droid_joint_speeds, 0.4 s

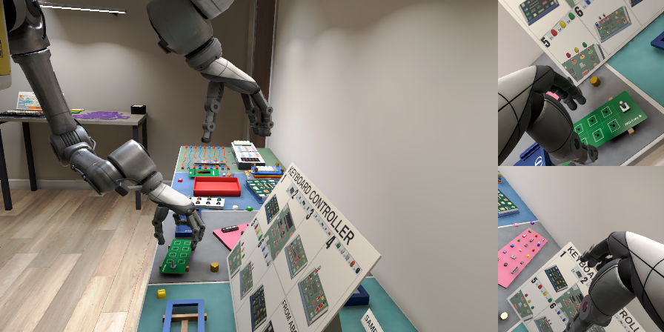R joints 84 58 -82 107 -119 51 -125, 623 -99 355, 5 3 -100, 91 41 6, 104, tips 9 -10 133, 25 112 135, 7 113 135, -11 113 131. L joints 11 13 -55 100 -15 -72 56, 504 17 52, 2 0 -100, -99 11 -2, 65, tips 12 -10 134, 26 -92 136, 6 -92 135, -11 -43 71. Torso joints 905. Base. Camera 564 -753 480, 14 95 -28, 99 -13 6

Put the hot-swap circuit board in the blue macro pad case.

[0.00, 0.00, 0.00, 0.00, 0.00, 0.00, 0.00, 0.00, 0.000, 0.000, 0.000, 0.000, 0.000, 0.000, 0.000, 0.000, 0.000, 0.000, 0.000, 0.000, 0.00, -0.03, -0.03, -0.20, -0.04, 0.15, 0.07, 0.37, 0.000, 0.000, 0.000, 0.000, 0.000, 0.000, 0.000, 0.000, 0.000, 0.000, 0.000, 0.000, -0.001, 0.000, 0.000, 0.000]
